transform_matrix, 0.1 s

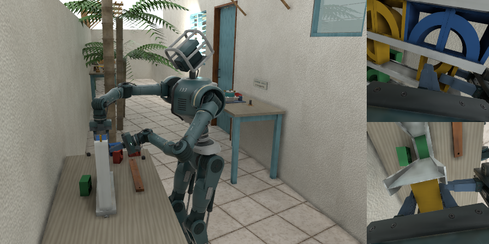R 565 -28 328, 0 1 -100, -98 22 0, 48. L 521 0 287, 93 -21 -31, 30 -8 95, 0. Base. Camera 880 1500 865, -45 -85 -27, -88 47 0
right matrix: -0.219 -0.976 0.003 0.565 -0.976 0.219 0.010 -0.028 -0.011 -0.001 -1.000 0.328; gripper: 0.048
left matrix: 0.221 0.298 0.929 0.521 0.975 -0.078 -0.206 0.000 0.011 0.951 -0.308 0.287; gripper: 0.000
base: 0.000 0.000 0.000

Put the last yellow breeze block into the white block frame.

right matrix: -0.217 -0.976 0.000 0.563 -0.976 0.217 0.011 -0.027 -0.011 0.002 -1.000 0.330; gripper: 0.038
left matrix: 0.220 0.297 0.929 0.540 0.975 -0.078 -0.207 -0.004 0.011 0.952 -0.307 0.285
